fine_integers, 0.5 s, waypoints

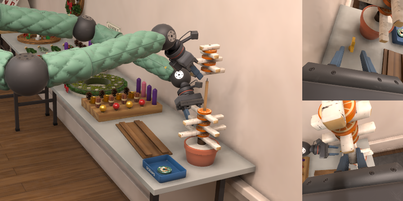R 1049 127 1090, 57 43 -71, 60 -80 0, 20. L 1054 322 823, 42 -57 -71, -80 -60 0, 45. Camera 1139 -1582 1628, -14 93 -35, 99 16 4
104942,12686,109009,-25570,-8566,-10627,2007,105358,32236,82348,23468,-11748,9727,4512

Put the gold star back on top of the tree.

105001,12607,106610,-25556,-8559,-10653,0,107297,29786,79134,23500,-11815,9742,2507
